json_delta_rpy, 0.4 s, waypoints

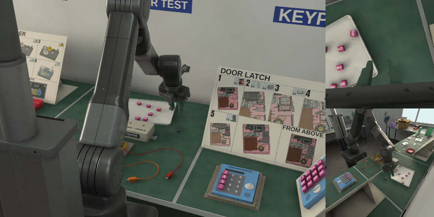R 686 -53 849, 34 -4 -94, -27 -96 -6, 28. Base. Camera -589 -344 1562, 85 23 -48, 27 -96 1

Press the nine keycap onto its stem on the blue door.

{"arm": {"position": {"x": 92.3, "y": 41.3, "z": -10.0}, "rotation": {"roll": -2.2, "pitch": -1.1, "yaw": -3.3}}}
